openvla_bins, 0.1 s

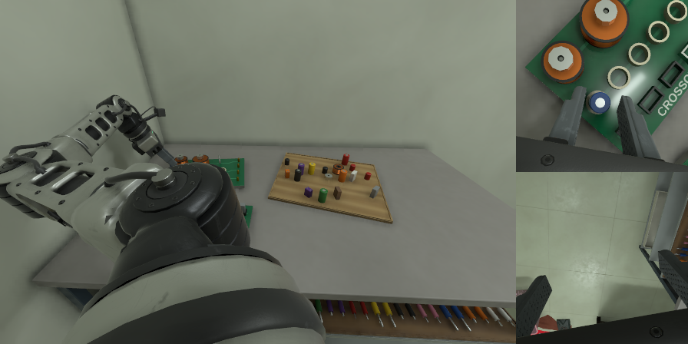R 358 126 -131, 0 83 55, -31 -52 79, 110. L -292 -40 675, 40 59 70, 54 47 -70, 34. Base. Head 72 33. Camera 407, 0 -84 -55

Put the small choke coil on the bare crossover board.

128 128 128 128 128 128 255 137 125 126 127 127 128 113 128 128 128 128 128
